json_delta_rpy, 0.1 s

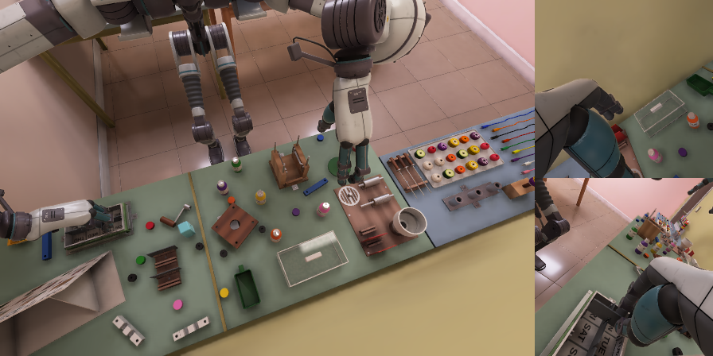R 650 -412 66, 1 8 -100, -11 99 7, 0, tips 22 50 152, 30 67 154, 6 67 154. L 724 238 300, 0 0 -100, -100 0 0, 119, tips 22 14 152, 30 -130 154, 6 -130 154. Base. Camera 957 14 767, -41 12 -91, 27 96 0

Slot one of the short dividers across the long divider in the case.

{"right": {"position": {"x": -0.1, "y": 0.0, "z": -2.8}}}
